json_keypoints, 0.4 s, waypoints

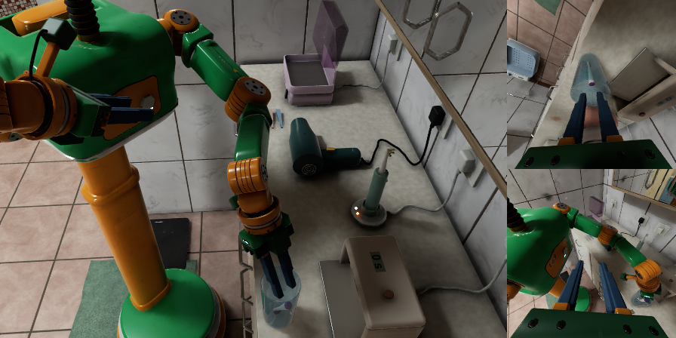R 274 -72 432, -23 79 -57, 97 19 -12, 30. L 512 -4 124, 40 -5 -91, 14 99 1, 19. Camera 718 -309 779, -47 53 -71, 75 66 -1
{"right": {"points": [301.8, -167.0, 499.8, 249.9, -76.7, 435.0, 299.0, -67.0, 428.9]}, "left": {"points": [463.9, 2.6, 233.1, 515.3, 15.6, 123.7, 509.6, -23.3, 123.5]}}

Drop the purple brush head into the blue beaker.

{"right": {"points": [301.7, -167.0, 500.0, 249.8, -76.8, 435.1, 298.9, -67.1, 428.9]}, "left": {"points": [437.0, 14.8, 278.9, 488.0, 27.6, 169.3, 482.3, -11.2, 169.1]}}
